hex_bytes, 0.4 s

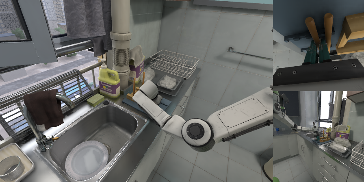R 162 579 706, 33 82 47, -82 0 58, 11. Base. Camera 780, 3 57 82, 100 -6 0

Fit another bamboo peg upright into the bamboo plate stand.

7DA7F67C5800800800FFF800800800
